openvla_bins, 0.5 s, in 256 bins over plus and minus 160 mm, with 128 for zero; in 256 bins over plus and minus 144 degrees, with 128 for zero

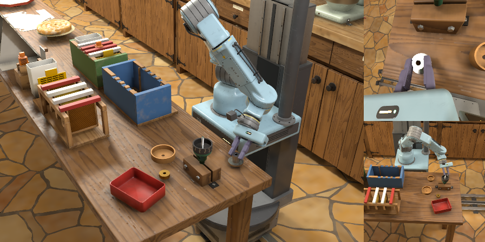R 159 97 1339, -47 87 -16, -78 -33 53, 23. Base. Camera 1657, 0 -85 -53

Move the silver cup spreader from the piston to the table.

128 134 132 128 128 128 135 128 128 128
